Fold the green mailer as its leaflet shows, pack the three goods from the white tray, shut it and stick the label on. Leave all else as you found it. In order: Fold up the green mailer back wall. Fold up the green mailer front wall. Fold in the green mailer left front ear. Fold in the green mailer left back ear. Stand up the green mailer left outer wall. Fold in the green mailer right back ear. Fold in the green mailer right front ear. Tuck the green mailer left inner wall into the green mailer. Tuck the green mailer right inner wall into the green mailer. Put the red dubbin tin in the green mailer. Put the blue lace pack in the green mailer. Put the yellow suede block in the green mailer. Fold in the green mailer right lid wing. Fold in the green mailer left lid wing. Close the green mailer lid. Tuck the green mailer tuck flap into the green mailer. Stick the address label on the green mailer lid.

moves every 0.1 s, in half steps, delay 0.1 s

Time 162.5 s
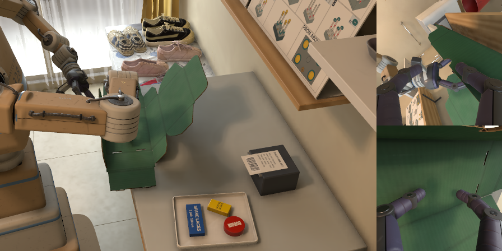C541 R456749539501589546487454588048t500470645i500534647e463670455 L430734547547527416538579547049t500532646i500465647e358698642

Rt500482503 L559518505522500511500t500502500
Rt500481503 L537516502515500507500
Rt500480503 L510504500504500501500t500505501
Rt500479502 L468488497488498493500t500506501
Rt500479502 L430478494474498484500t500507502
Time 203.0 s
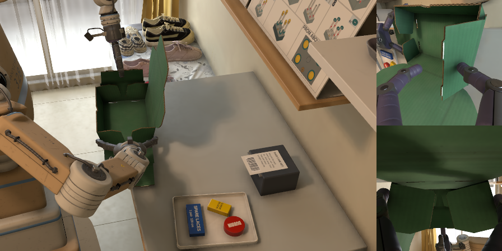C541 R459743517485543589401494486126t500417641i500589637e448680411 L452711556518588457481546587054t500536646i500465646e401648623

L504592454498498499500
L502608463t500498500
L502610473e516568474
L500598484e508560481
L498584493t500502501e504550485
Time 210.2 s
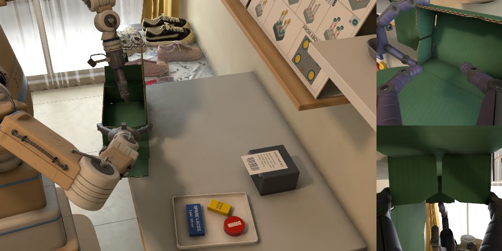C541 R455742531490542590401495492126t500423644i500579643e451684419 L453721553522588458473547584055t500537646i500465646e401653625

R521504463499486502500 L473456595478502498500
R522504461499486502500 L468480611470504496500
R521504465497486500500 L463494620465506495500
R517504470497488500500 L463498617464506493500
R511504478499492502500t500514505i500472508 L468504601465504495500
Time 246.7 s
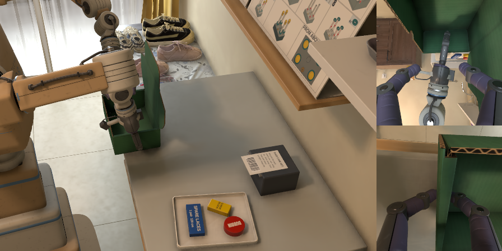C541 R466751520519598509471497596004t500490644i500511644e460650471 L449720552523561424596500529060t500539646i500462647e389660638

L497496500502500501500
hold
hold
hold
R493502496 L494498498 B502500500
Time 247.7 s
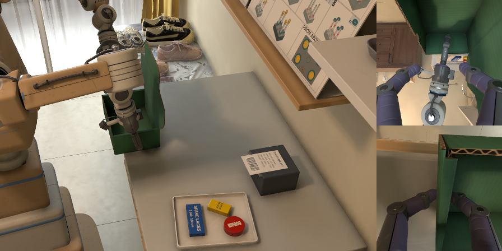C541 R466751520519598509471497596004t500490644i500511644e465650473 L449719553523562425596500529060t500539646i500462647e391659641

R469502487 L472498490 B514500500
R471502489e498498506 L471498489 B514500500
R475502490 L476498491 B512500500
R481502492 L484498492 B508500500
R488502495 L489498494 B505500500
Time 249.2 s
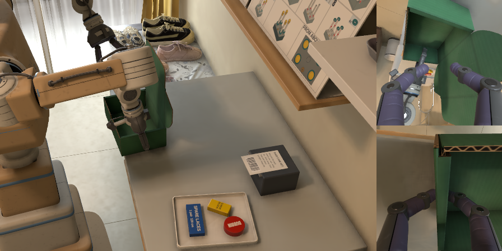C541 R475750520519598510467497595005t500490645i500511645e472649471 L452709570548577459569496572031t500525645i500477645e392642645

R568498494500490500500t500506497i500491496 L581438565529526496500t500487496i500518494
R568498494500490500500t500507497i500489495 L580436566528534495500t500498500i500504500
R568498494501490498500t500510496i500486494 L574440559525534495500t500504502i500494503
R568498494501490498500t500507497i500489496e504516485 L563460531517518496500i500489504
R566498492501490498500t500509496i500486494e504520493 L550484502508500499500
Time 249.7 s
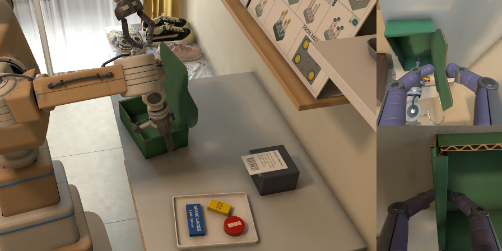C541 R492750519517598511459497591005t500490644i500511645e473650466 L471696585542584465583480552025t500522646i500480646e395633639

R566498492500490500500t500511495i500483492 L544496487503492500500
R565498494500490500500t500513493i500480490 L543498486501490498500t500501500
R552498497501492498500t500515492i500477488 L535498490501490498500i500499500
R537498497501494498500t500517491i500475486 L523498491
R518496497 L511498493498496499500
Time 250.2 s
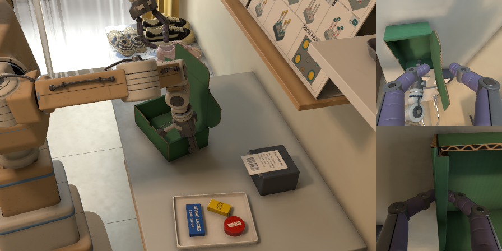C541 R507750518516598513452496588004t500491644i500511645e473653467 L481696583544584469580479557030t500524646i500477647e401632632

Ri500474487
Rt500515493i500478489
Rt500509497i500486495
Rt500504498i500493497
R498496499t500502499i500497499
Rt500499499i500500499
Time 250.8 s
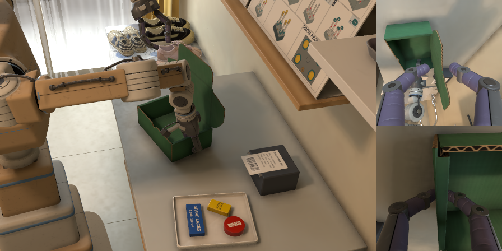C541 R508750518516598513452496587005t500490645i500512645e473653467 L482696582544584469579480558030t500524646i500477647e402632631

R498494499t500498500i500502500
R497482497t500496500i500504500
R495436496t500480501i500518501
R492392494500502500500t500468501i500531501
R491388482498516499500t500469501i500530501e488430483 L496496499
R490416465497536500500t500481500i500520500e490450484
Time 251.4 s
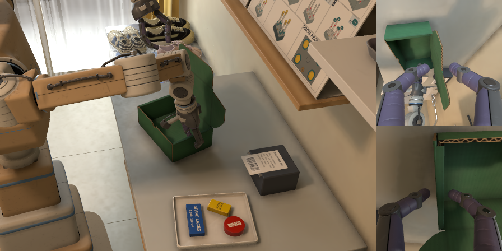C541 R508736517517598513453496588052t500465646i500533647e472642463 L482696582544584469579480558030t500524646i500477647e402632631

R490446443494560501500e492466478
R497466422494574501500
R515484401496570499500
R535494383497560500500
R549502375497548500500
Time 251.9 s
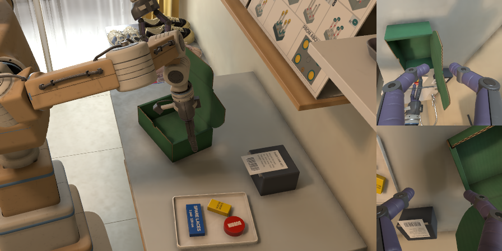C541 R509726498521598500504499600078t500453646i500547647e471638452 L482696583544584469579480558030t500524646i500477647e402632631

R556504373498538499500e499514448
R559506370498534499500e497512453
R561504371500534500500e496514461
R559504372500534500500e501520477
R557504378498532499500e505530488
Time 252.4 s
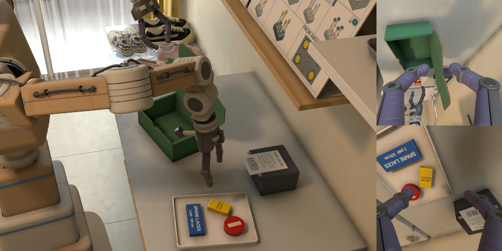C541 R523728468519598493535500594078t500453646i500547647e470640441 L482696582544584469579479558030t500524646i500477647e402632631

R545506402498524499500e509536502
R533512429498518499500
R518530460498510499500
R507546480497506497500
R499534494
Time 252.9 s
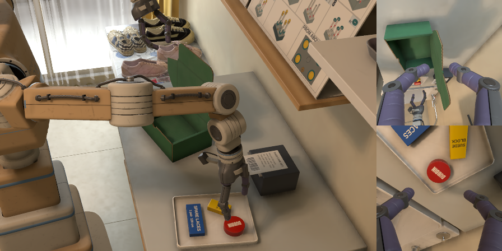C541 R534732445517598490553500585078t500453646i500547647e471648439 L482696582544584469579479558030t500524646i500477647e402632631

hold
R497498500
hold
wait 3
R495494503
R492494504
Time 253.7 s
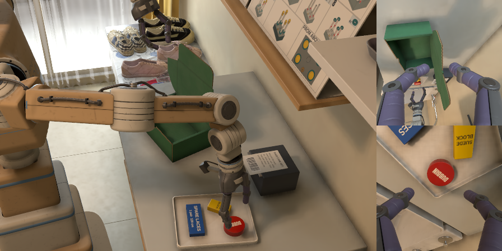C541 R535737444518598489553500585078t500453646i500547647e472651439 L482696582544584469579480558030t500524646i500477647e402632631

hold
hold
hold
R495520503502502501500t500503500i500496500
R496544505t500507500i500490500
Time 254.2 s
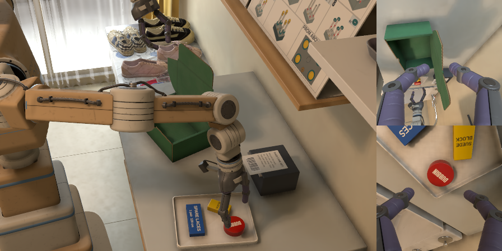C541 R535737445518598489553500585078t500453646i500547647e472651439 L482696582544584469579479558030t500524646i500477647e402632631

R496554505t500503500i500496500
R495548503i500501500
R493542502t500498500
R494532501
R496516502i500501500
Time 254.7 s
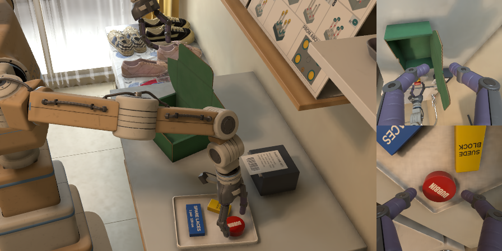C541 R535750445517598489554500584071t500456646i500544647e473660442 L482696582544584469579479558030t500524646i500477647e402632631

hold
hold
hold
Rt500505500i500495500
hold
Rt500505500i500495500
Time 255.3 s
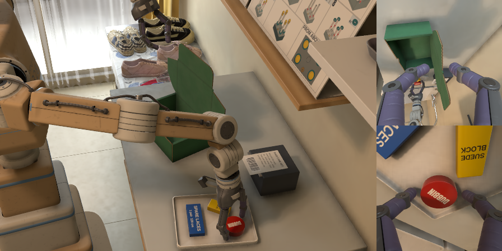C541 R535752445517598489554500584066t500459646i500541647e473661442 L482696582544584469579479558030t500524646i500477647e402632631

Rt500505500i500495500
Rt500505500i500495500
Rt500505500i500495500
Rt500505500i500495500
Rt500505500i500495500
Rt500501500i500498500
Rt500504499i500493499
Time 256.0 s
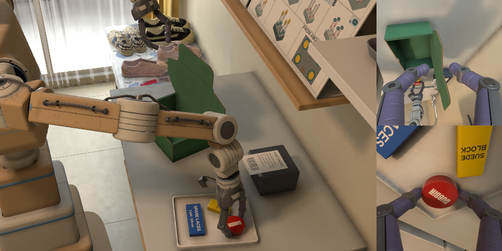C541 R535752445517598489554500584051t500467646i500534646e473660442 L482696582544584469579480558030t500524646i500477647e402632631

Rt500508498i500487497
Rt500510498i500484497
hold
Rt500511498i500484497
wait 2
R496456502
R496416502
R493392505500498500500
R487400513500494500500
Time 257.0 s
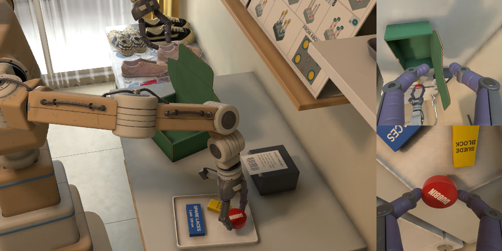C541 R535741446517598489554500584050t500467646i500534646e473656440 L482696582544584469579480558030t500524646i500477647e402632631

R479424532500484500500
R468452554500472500500
R453474588499458502500
R441484615499444502500
R434490627500436500500
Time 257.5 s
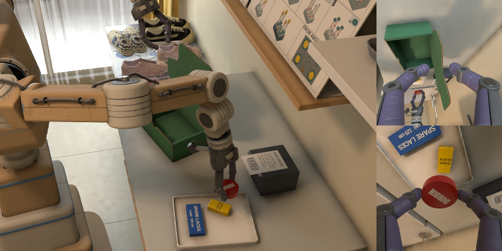C541 R526727463520598494527500596050t500467646i500534646e470644437 L482696582544584469579480558030t500524646i500477647e402632631

R434490630500434500500
R433490631502434501500e506482546
R434490630502436501500
R435490628502434501500
R438492631502430501500
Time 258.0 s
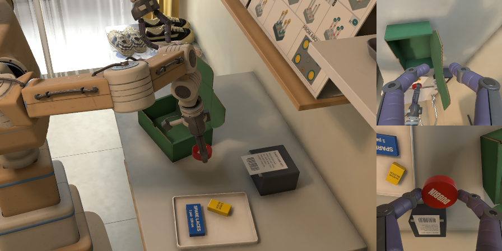C541 R510726496520598506469500595050t500467646i500534646e471640447 L482696582544584469579480558030t500524646i500477647e402632631

R444496630502426501500
R447498630500422500500
R450498632500420500500e491496599
R451498631502422501500e483498605
R453498625502422501500
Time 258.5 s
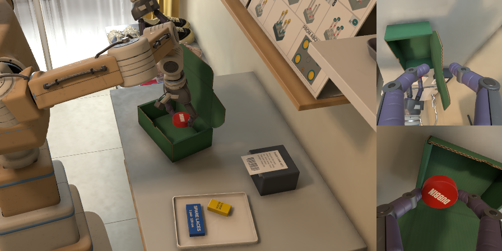C541 R497726530511598517416500555050t500467646i500534646e470639470 L482696582544584469579480558030t500524646i500477647e402632631

R458500613502430501500
R468502585501446498500
R478508555501464498500
R486522530503480500500
R492536516503488500500
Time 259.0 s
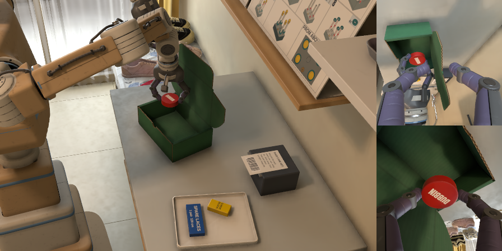C541 R489727550503598520401500516050t500467646i500534646e464641487 L482696583544584469579480558030t500524646i500477647e402632631

R495528506
hold
hold
hold
hold
hold
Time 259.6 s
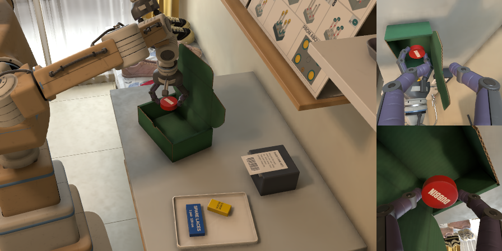C541 R489732552502598521401500512050t500467646i500534646e464644489 L482696583545584469579480558030t500524646i500477647e402632631

R501498493
hold
R501498493
hold
hold
hold
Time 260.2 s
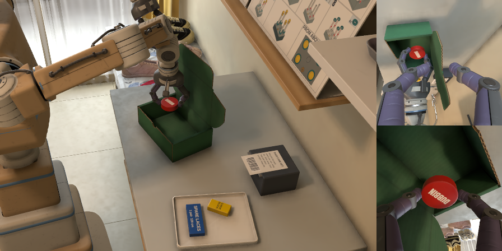C541 R489732551502598521401500512050t500467646i500534646e464644488 L482696583544584469579480558030t500524646i500477647e402632631

R497522497
R497548497
R497564497
R498560496
R497550497500502500500
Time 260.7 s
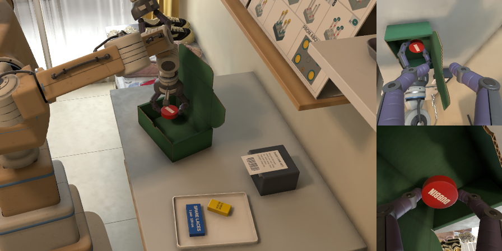C541 R489744551502598521401499512050t500467646i500534646e465652490 L482696583544584469579480558030t500524646i500477647e402632631

R497536497
R497528497
R497524497
R498514496
hold
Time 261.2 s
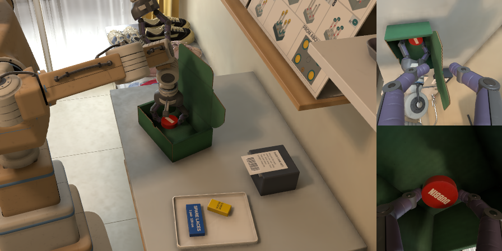C541 R489752551502598520401499513050t500467646i500534646e465657491 L482696583544584469579480558030t500524646i500477647e402632631

hold
R497496497
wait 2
Rt500505499i500492499
R497494497t500499500i500499500
R497490497t500498500i500502500
R498478496t500496500i500504500
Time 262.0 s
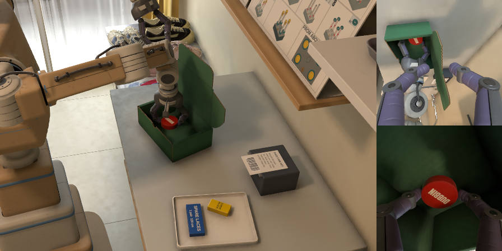C541 R489751551502598521401500513053t500465646i500535647e465658491 L482696583544584469579480558030t500524646i500477647e402632631

R495436493t500493500i500507500
R494394492e500426484
R496390486500498500500i500504500
R502418473
R515452445499496502500
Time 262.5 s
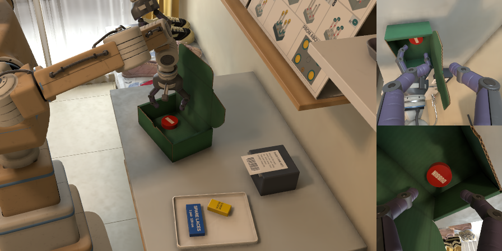C541 R489731548503598521401500512066t500458646i500541647e465643486 L482696583545584469579480558030t500524646i500477647e402632631

R528472416500494500500
R538482391500492500500
R543486377500492500500
R545488371499492502500
R545488368499492502500
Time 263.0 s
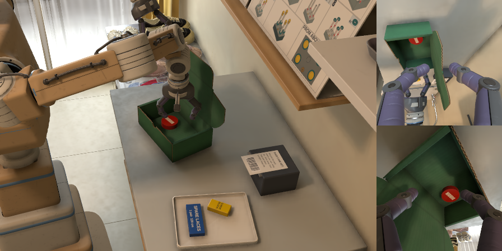C541 R499727522501598521400500506066t500458646i500541647e471638462 L482696582544584469579480558030t500524646i500477647e402632631

R541490370499492502500
R533494369500492500500e498508412
R522500365500492500500e494518407
R512504364498492499500e489524407
R506506362498492499500e482520412
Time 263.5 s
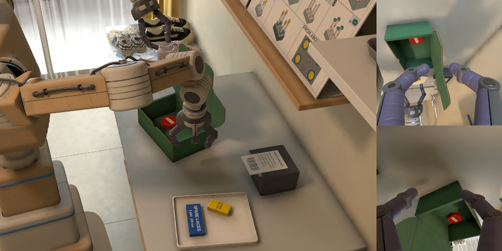C541 R507726491500598521400500500066t500458646i500541647e470639442 L482696582544584469579480558030t500524646i500477647e402632631

R503508365497492500500e479524422
R503506365499492502500e475522430
R505508369499492502500
R503508399498494499500
R501512430498496499500
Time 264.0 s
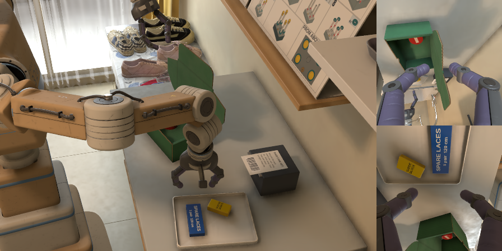C541 R509729455498598521400499493066t500458646i500541647e462644418 L482696582544584469579479558030t500524646i500477647e402632631

R499530460498496499500
R498544480e507532501
R498534493
hold
R497498500
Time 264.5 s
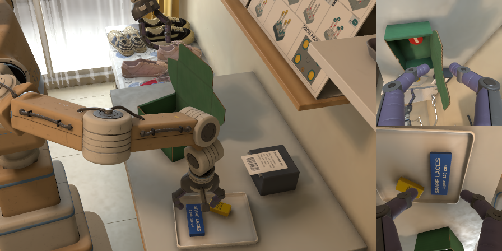C541 R510737449498598521400500491066t500458646i500541647e462649416 L482696582544584469579480558030t500524646i500477647e402632631

hold
R496500502t500505500i500495500
R494520508
R493542512t500505500i500495500
R493552512498502499500i500496500
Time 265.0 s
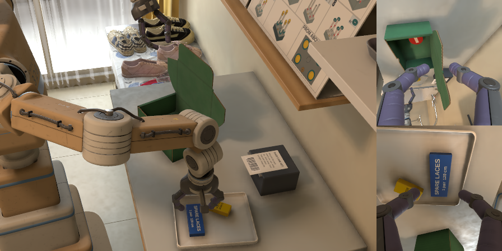C541 R509740450498598521400500491059t500462646i500537647e462650416 L482696582544584469579479558030t500524646i500477647e402632631

R495550509t500506499i500491499
R496542505t500503500i500497500
R496530502t500499500i500501500
R497516500t500498500
Rt500498500
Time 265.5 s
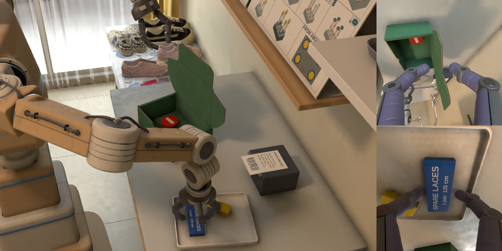C541 R509751451498598520400500492051t500465646i500533646e464656418 L482696582544584469579479558030t500524646i500477647e402632631

hold
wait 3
R496496505
hold
R495496503
R496496502
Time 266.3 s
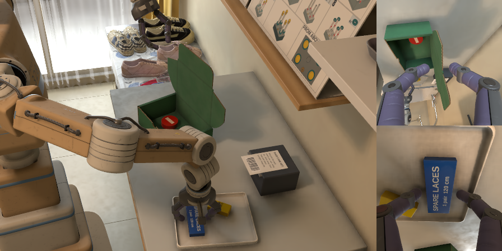C541 R509752451498598520400500492054t500465646i500535646e464657418 L482696582544584469579480558030t500524646i500477647e402632631

hold
Rt500503500i500497500
R497496500t500505500i500495500
R500496497502498501500
Rt500505500i500495500
Rt500505500i500495500
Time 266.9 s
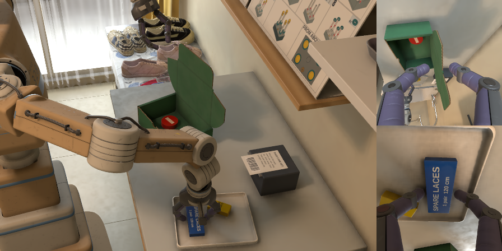C541 R509751451498598521400500491044t500470646i500530646e464657418 L482696582544584469579479558030t500524646i500477647e402632631

Rt500505500i500495500
Rt500505500i500495500
Rt500501500i500499500
Rt500504499i500494499
Rt500508498i500488497
Rt500510497i500485495
hold
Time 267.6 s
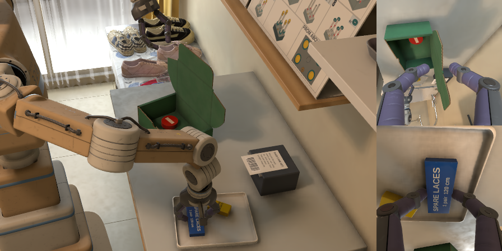C541 R509751451498598521400499491036t500474646i500526647e464657418 L482696582544584469579480558030t500524646i500477647e402632631

Rt500511497i500485496
hold
R496492502
R497464500
R497428500
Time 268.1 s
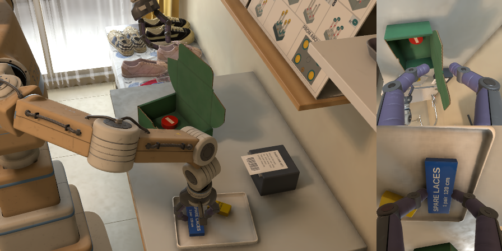C541 R509749451498598521400499491035t500475646i500526646e464656418 L482696582544584469579480558030t500524646i500477647e402632631

R498404506
R495398512
R494418529500502500500
R493442552
R492470587500504500500
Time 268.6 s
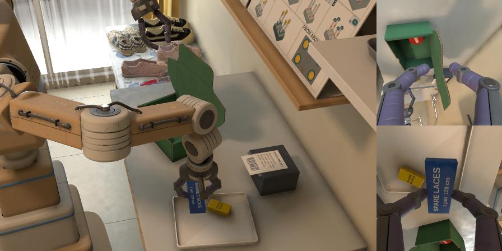C541 R509730455499598521400500492035t500475646i500526646e462647416 L482696582544584469579479558030t500524646i500477647e402632631

R491482620500506500500e532484565
R490488640500508500500
R489488642500508500500
R489488642502508501500
R487488638502508501500
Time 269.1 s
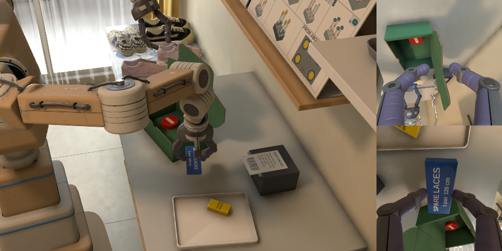C541 R507726489500598521400500498035t500475646i500526646e470644437 L482696582544584469579480558030t500524646i500477647e402632631

R483492642500510500500
R477496640501510498500
R475498633501510498500
R475500617501510498500
R479502591501510498500
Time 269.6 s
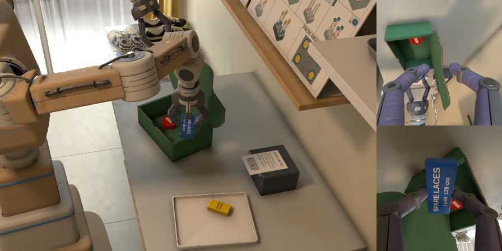C541 R502726524501598520400500507035t500475646i500526646e472645465 L482696583544584469579480558030t500524646i500477647e402632631

R484506563
R492520535503504500500
R495534519
R495530506
R497512500
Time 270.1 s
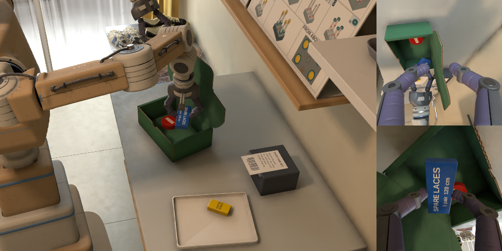C541 R500732534502598521401499511035t500475646i500526646e471650474 L482696583544584469579480558030t500524646i500477647e402632631

hold
hold
R497496497
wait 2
R498498496
hold
R497498495
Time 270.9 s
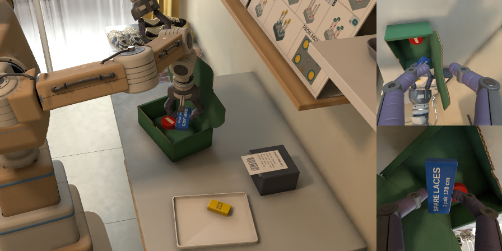C541 R501732534502598521401500510035t500475646i500526646e471650473 L482696583544584469579480558030t500524646i500477647e402632631

hold
R497496497
R498506499
R497530497
R497552497
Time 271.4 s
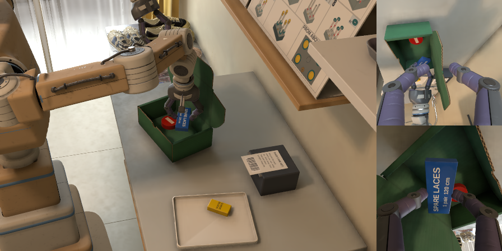C541 R501733533502598521401500510035t500475646i500526646e471651473 L482696583544584469579480558030t500524646i500477647e402632631

R496562499
R497558497498500499500
R497546497
R497532497
R497526497
